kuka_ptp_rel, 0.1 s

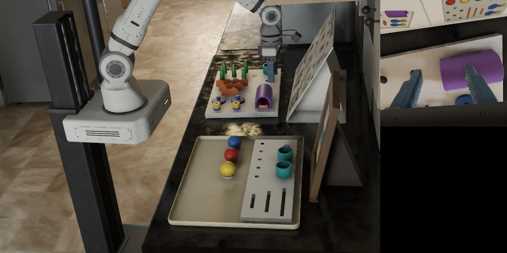R joints -17 29 103 1 48 17, 565 153 109, -1 1 -100, -1 -100 -1, 58. Torso joints 563. Base. Camera 871 -1664 939, -29 83 -48, 96 27 -11

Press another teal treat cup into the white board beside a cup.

PTP_REL {A1 2.28, A2 -0.01, A3 0.19, A4 -0.70, A5 -0.38, A6 -0.70}
